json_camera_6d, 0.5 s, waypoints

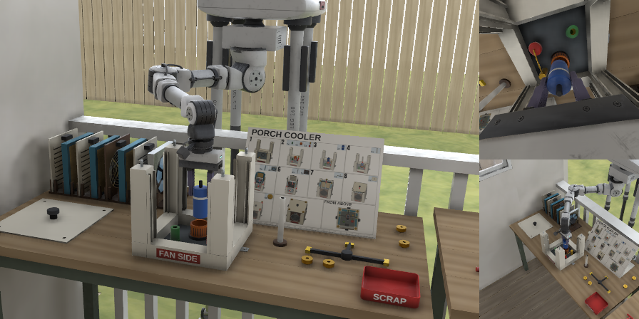R -108 90 1494, -3 96 28, -96 -10 26, 41. Base. Camera 658, 3 -96 -29
{"arm": {"position": [-0.108, 0.090, 1.494], "rotation": [-0.275, 0.266, -0.924, -0.961, -0.104, 0.256], "gripper": 0.041}, "base": [0.000, 0.000, 0.000]}

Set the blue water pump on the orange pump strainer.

{"arm": {"position": [-0.111, 0.099, 1.498], "rotation": [-0.274, 0.266, -0.924, -0.961, -0.106, 0.255], "gripper": 0.037}, "base": [0.000, 0.000, 0.000]}
